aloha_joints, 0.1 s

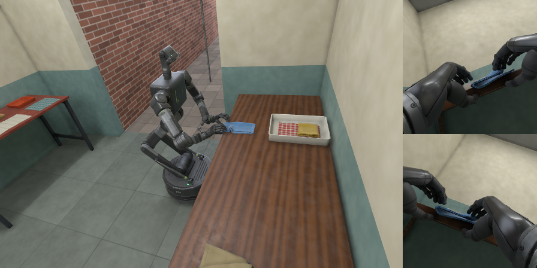R joints 53 33 -117 103 -77 -88 133, 426 -44 2, 86 40 -31, 34 0 94, 42, tips 15 19 125, 21 76 125, 4 76 125, -12 74 122, -28 76 109. L joints 10 34 -61 104 -106 -50 134, 424 54 2, 86 -39 -32, -34 0 -94, 40, tips 15 -20 124, 21 -75 125, 4 -76 125, -12 -76 122, -27 -78 109. Torso joints 253. Base. Camera 826 -1386 986, -33 75 -58, 94 31 -13
[0.182, 0.589, -1.067, 1.808, -1.848, -0.878, 2.333, 0.42, 0.015, -0.020, 0.124, 0.021, -0.075, 0.125, 0.004, -0.076, 0.125, -0.012, -0.076, 0.122, -0.027, -0.078, 0.109, 0.927, 0.571, -2.046, 1.792, -1.340, -1.536, 2.314, 0.44, 0.015, 0.019, 0.125, 0.021, 0.076, 0.125, 0.004, 0.076, 0.125, -0.012, 0.074, 0.122, -0.028, 0.076, 0.109, 0.253, 0.000, 0.000, 0.000]

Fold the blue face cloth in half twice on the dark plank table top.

[0.180, 0.595, -1.059, 1.832, -1.832, -0.867, 2.312, 0.41, 0.015, -0.020, 0.124, 0.021, -0.074, 0.125, 0.004, -0.076, 0.125, -0.012, -0.074, 0.122, -0.027, -0.076, 0.109, 0.934, 0.580, -2.043, 1.816, -1.337, -1.532, 2.299, 0.40, 0.015, 0.020, 0.125, 0.021, 0.075, 0.125, 0.004, 0.075, 0.125, -0.012, 0.072, 0.122, -0.028, 0.074, 0.109, 0.253, 0.000, 0.000, 0.000]
